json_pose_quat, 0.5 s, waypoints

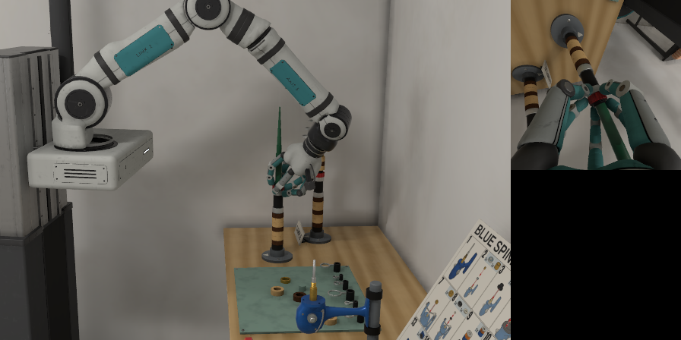R 504 222 197, -53 38 -76, -62 44 65, 30, tips 0 -21 147, 21 -6 148, 14 21 148, -14 18 147, -20 -7 147. Camera 629 -1504 681, -11 96 -25, 99 11 1
{"arm": {"position": [0.504, 0.222, 0.197], "rotation": [0.161, 0.429, -0.833, -0.310], "gripper": 0.030, "thumb": [0.000, -0.021, 0.147], "index": [0.021, -0.006, 0.148], "middle": [0.014, 0.021, 0.148], "ring": [-0.014, 0.018, 0.147], "little": [-0.020, -0.007, 0.147]}}

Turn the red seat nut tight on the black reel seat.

{"arm": {"position": [0.501, 0.221, 0.197], "rotation": [0.108, 0.285, -0.892, -0.334], "gripper": 0.012, "thumb": [0.000, -0.012, 0.141], "index": [0.006, -0.001, 0.138], "middle": [0.004, 0.004, 0.137], "ring": [-0.003, 0.005, 0.138], "little": [-0.005, -0.001, 0.139]}}
